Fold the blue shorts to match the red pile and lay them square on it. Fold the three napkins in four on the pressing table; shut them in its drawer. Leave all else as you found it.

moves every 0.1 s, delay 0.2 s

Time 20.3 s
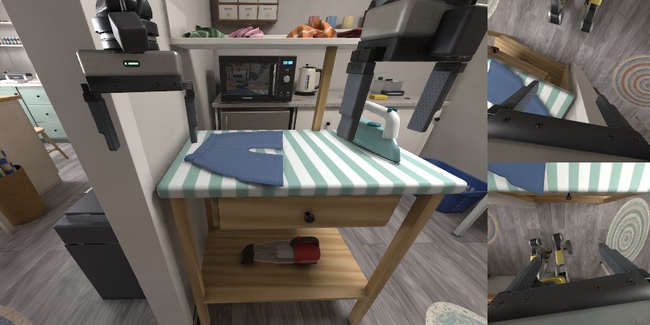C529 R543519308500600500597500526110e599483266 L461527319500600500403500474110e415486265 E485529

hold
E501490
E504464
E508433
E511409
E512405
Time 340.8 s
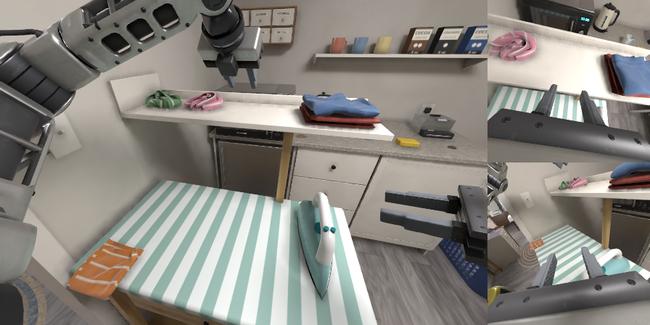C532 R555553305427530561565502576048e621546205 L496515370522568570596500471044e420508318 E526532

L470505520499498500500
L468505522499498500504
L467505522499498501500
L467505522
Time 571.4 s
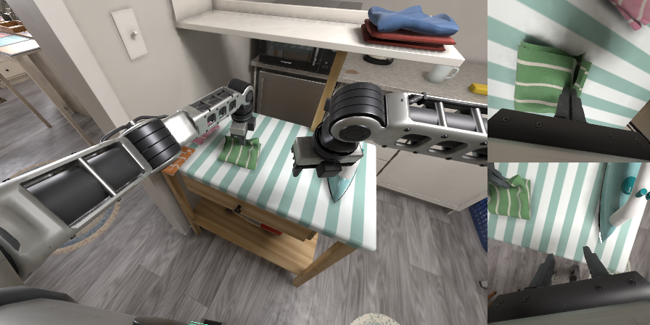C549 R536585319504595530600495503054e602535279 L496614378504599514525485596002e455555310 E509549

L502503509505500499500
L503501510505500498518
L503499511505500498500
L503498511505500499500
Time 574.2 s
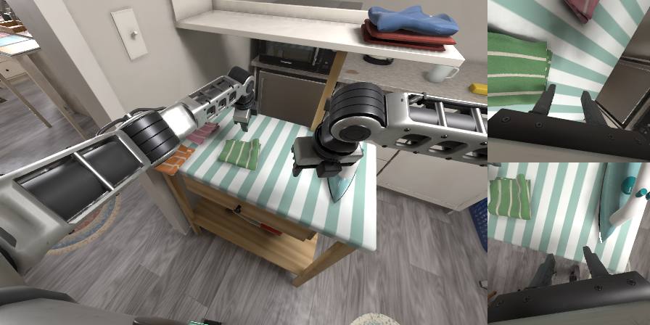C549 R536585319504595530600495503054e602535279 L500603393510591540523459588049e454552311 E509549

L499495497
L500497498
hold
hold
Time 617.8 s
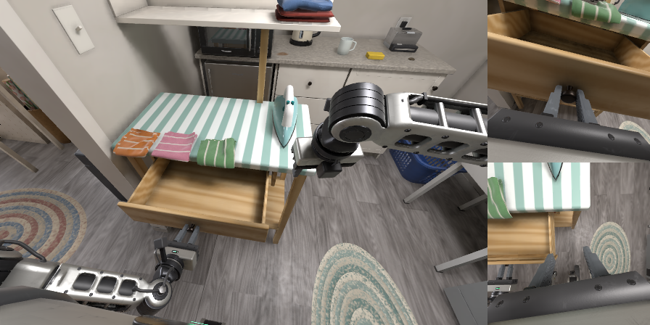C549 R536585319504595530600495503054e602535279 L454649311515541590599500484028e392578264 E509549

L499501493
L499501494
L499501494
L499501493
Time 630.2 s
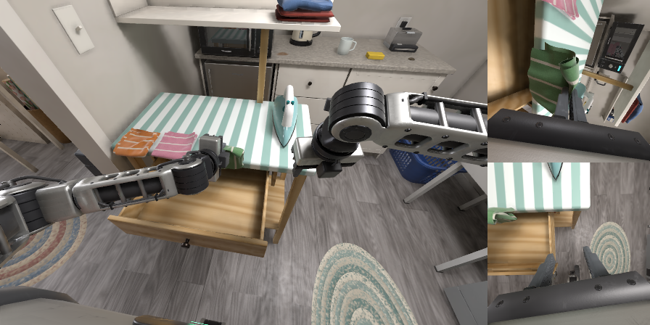C549 R536585319504595530600495503054e602535279 L482595352519546587510411545004e401570287 E509549

L516514484
L516518486500501500500
L513520489e510509497
L510521492
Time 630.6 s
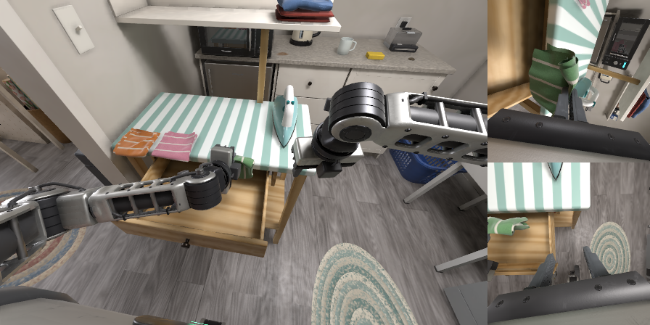C549 R536585319504595530600495503054e602535279 L489599344520548586510412547004e407575287 E509549

L506522496
L504522498
L503522499
L502522500
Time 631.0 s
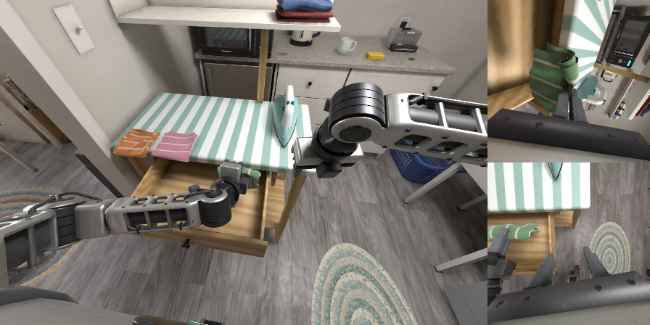C549 R536585319504595530600495503054e602535279 L494608341520548585511412547004e411580285 E509549

L501518500
L500512500
L500506500
hold
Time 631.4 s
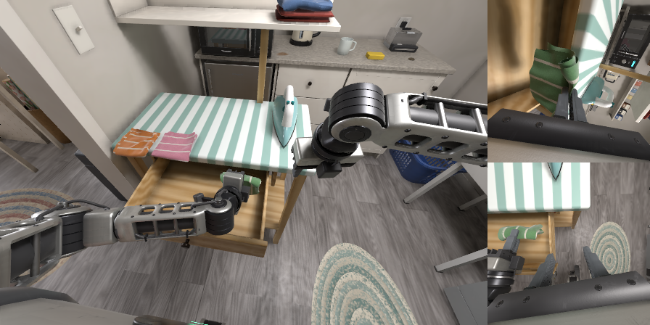C549 R536585319504595530600495503054e602535279 L495617340520548585511412547004e413582282 E509549

hold
hold
hold
hold
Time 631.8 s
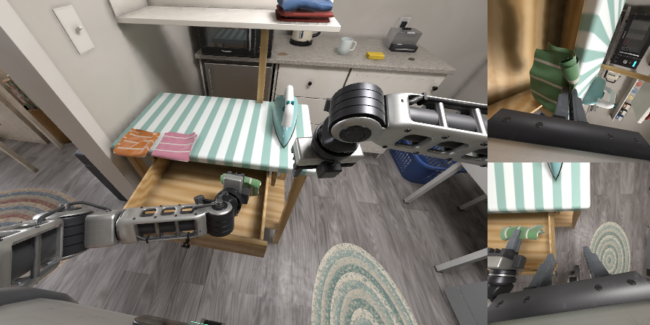C549 R536585319504595530600495503054e602535279 L495619340520548585511412547004e413583282 E509549

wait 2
L500503500
L500508500501500500500
L500512501502500500500
L500515503503500500500
L501516505503500500500
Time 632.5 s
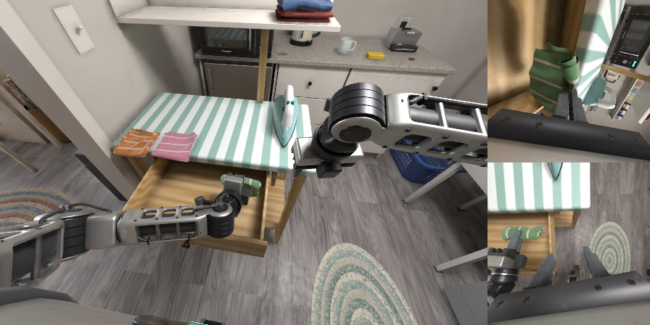C549 R536585319504595530600495503054e602535279 L495621341520547586511412546004e413583282 E509549

L501515506503499499500
L501513507503499499500
L501511508503500500500e506501503
L502509511502500500500
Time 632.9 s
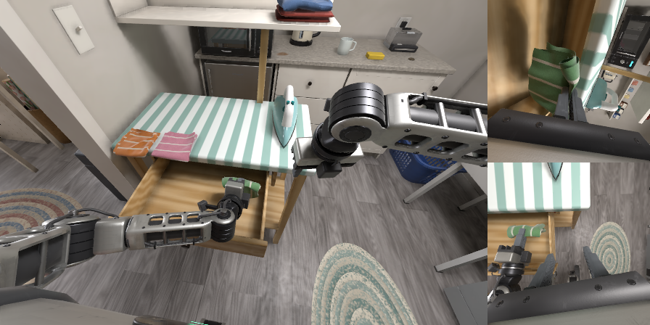C549 R536585319504595530600495503054e602535279 L495628343520542588509409541004e416585280 E509549

L502507515502500499500
L503506517502500499500
L502505517502500500500
L502504516
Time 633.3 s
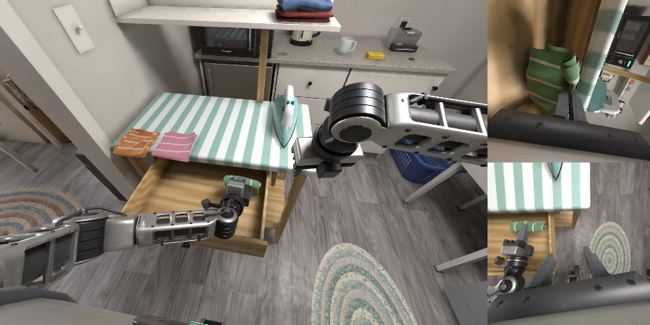C549 R536585319504595530600495503054e602535279 L496632349520539590509408538004e419586281 E509549

L503504514
L502503511
L501501508
hold
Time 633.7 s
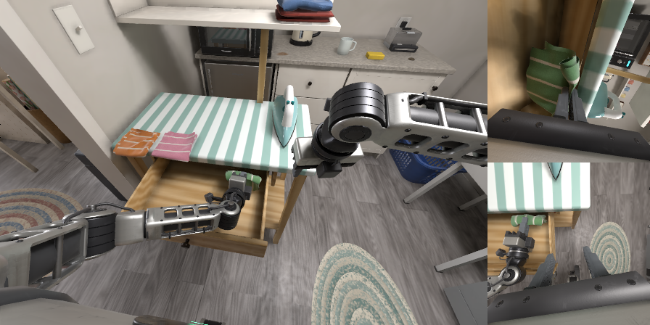C549 R536585319504595530600495503054e602535279 L497634355520537591509407536004e423586283 E509549

hold
hold
L500501500
hold
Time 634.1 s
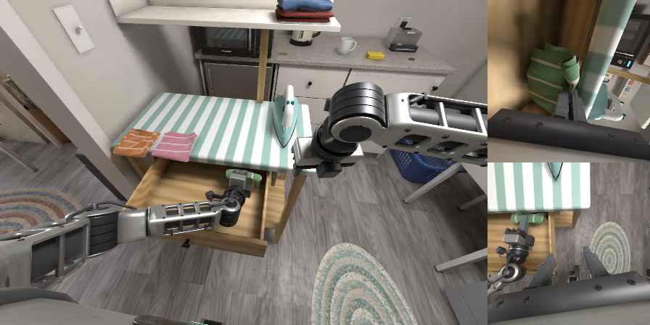C549 R536585319504595530600495503054e602535279 L497633357520537591509407536004e424586284 E509549

hold
hold
hold
hold
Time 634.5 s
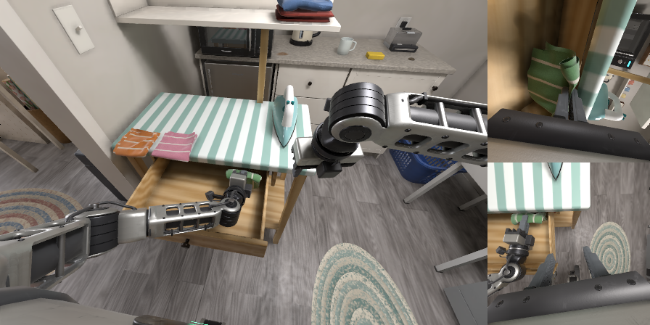C549 R536585319504595530600495503054e602535279 L497634357520537591509407536004e424586284 E509549

hold
hold
hold
hold
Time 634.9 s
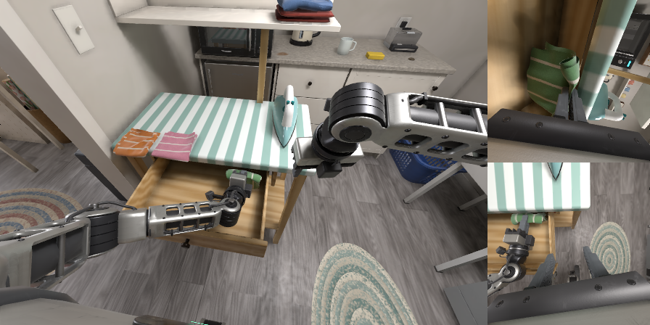C549 R536585319504595530600495503054e602535279 L497634357520537590509407536004e424586284 E509549

L499501499
L499503497
L499504494498499500500
L499505492497499500500
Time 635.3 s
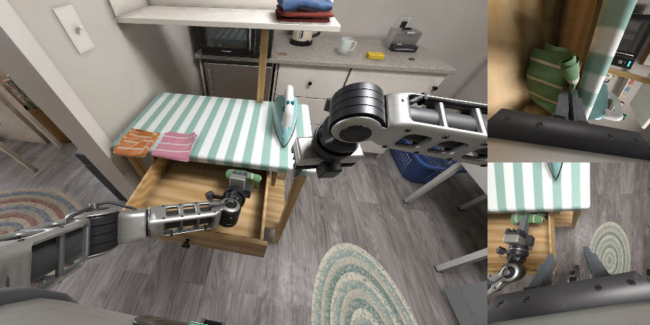C549 R536585319504595530600495503054e602535279 L497634357520537591509407536004e424586284 E509549

L499504491496500500500
L498504489495500501500
L498504489494500502500
L499504489494500502500
